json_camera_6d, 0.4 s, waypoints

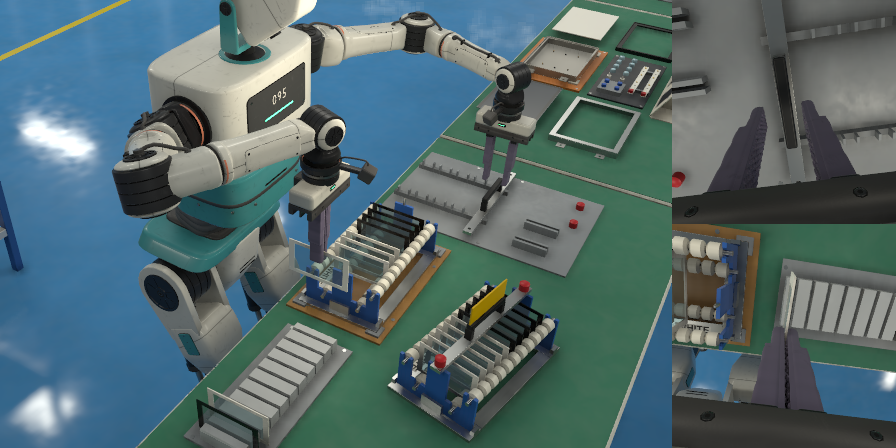R -32 54 1434, -3 81 59, -50 49 -71, 1. L 382 -113 1894, -2 80 60, -86 -32 39, 37. Base. Camera 1116, 3 -80 -60
{"right": {"position": [-0.032, 0.054, 1.434], "rotation": [0.863, 0.321, -0.391, -0.505, 0.493, -0.709], "gripper": 0.001}, "left": {"position": [0.382, -0.113, 1.894], "rotation": [-0.505, 0.505, -0.700, -0.863, -0.319, 0.393], "gripper": 0.037}, "base": [0.000, 0.000, 0.000]}

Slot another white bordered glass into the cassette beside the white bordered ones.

{"right": {"position": [0.036, -0.001, 1.537], "rotation": [0.863, 0.319, -0.393, -0.505, 0.502, -0.702], "gripper": 0.000}, "left": {"position": [0.382, -0.113, 1.894], "rotation": [-0.505, 0.503, -0.702, -0.863, -0.320, 0.392], "gripper": 0.037}, "base": [0.000, 0.000, 0.000]}
